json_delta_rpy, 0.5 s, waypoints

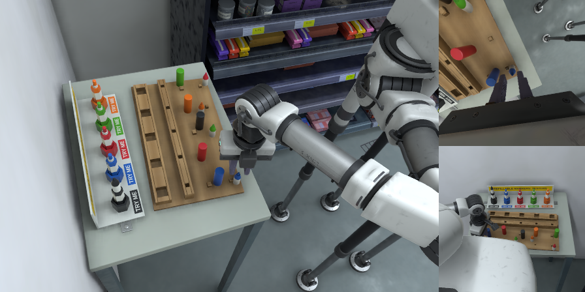R 549 22 72, -1 0 -100, -97 24 1, 24. Base. Camera 787 392 776, -25 -52 -82, -95 28 11

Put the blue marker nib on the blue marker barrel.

{"arm": {"position": {"x": -0.1, "y": -0.3, "z": -40.7}, "rotation": {"roll": 0.0, "pitch": 0.0, "yaw": -0.1}, "grip": 0.07}, "base": {"forward": -0.3, "left": 0.3, "turn_left": 0.0}}
